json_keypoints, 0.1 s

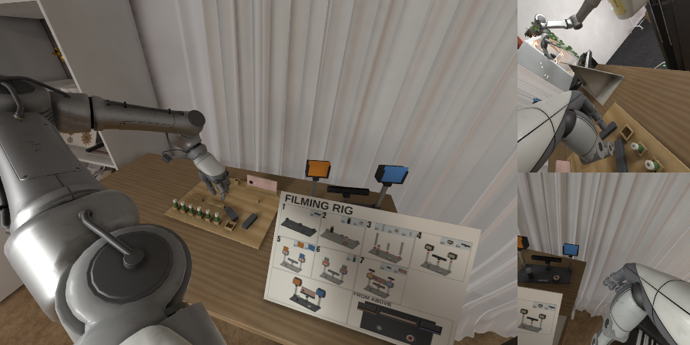R 648 -147 321, -10 28 -95, 98 21 -4, 104, tips 9 -10 133, 25 112 135, 7 113 135, -11 113 131. L 385 555 147, 13 3 -99, -20 98 0, 12, tips 15 -30 134, 16 -70 135, 7 -47 80, -11 -43 71. Base. Head 46 33. Camera 121 71 586, 58 61 -55, 72 -69 0
{"right": {"points": [660.0, -180.2, 435.3, 587.8, -159.8, 323.0, 708.5, -133.3, 318.3], "thumb": [8.8, -10.0, 133.1], "index": [24.9, 112.3, 134.9], "middle": [6.5, 112.7, 135.3], "ring": [-11.4, 113.1, 131.3]}, "left": {"points": [369.4, 552.1, 265.7, 381.4, 570.9, 146.7, 387.9, 539.2, 146.8], "thumb": [15.2, -30.1, 134.2], "index": [16.3, -70.4, 135.0], "middle": [7.2, -46.9, 80.2], "ring": [-10.8, -43.1, 71.2]}, "base": [0.0, 0.0, 0.000], "head": [0.809, 0.572]}

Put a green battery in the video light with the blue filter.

{"right": {"points": [660.2, -179.9, 435.1, 588.0, -159.5, 322.9, 708.7, -133.0, 318.1]}, "left": {"points": [358.3, 560.1, 224.4, 369.7, 578.2, 105.2, 374.5, 546.5, 105.2], "thumb": [15.2, -30.8, 133.7], "index": [16.1, -70.7, 135.0], "middle": [7.1, -46.8, 80.5], "ring": [-10.8, -43.0, 71.2]}}
